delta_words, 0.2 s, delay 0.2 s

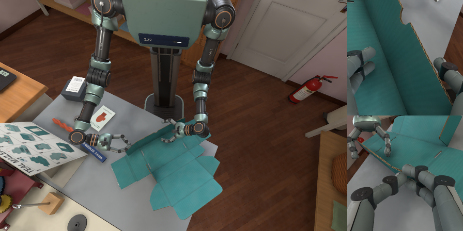R -188 829 222, 92 38 -4, -15 27 -95, 0, tips 0 -6 143, 12 4 146, -12 6 146. L 0 870 324, -80 57 17, -6 -36 93, 85, tips 0 51 145, 12 -50 147, -12 -53 147. Base. Camera 914, 6 90 44, 100 -7 0

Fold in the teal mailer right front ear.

R right 5 up 2 near 5 tipaway 3 cw 3 tipright 1t500519489i500485492m500485492 L left 1 down 24 away 11 tipaway 4 tipright 1 open 12t500500500i500500500m500477495 B500500500
